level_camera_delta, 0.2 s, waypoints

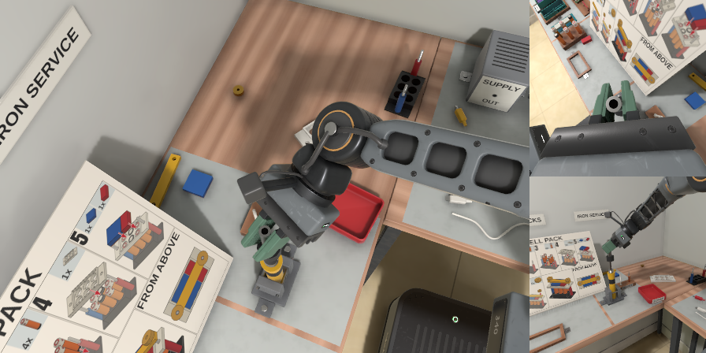R -50 563 157, -62 59 -52, -64 0 77, 15. Camera 828, -7 91 41, 100 8 0

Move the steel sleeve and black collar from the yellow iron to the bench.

R500491500500500500485
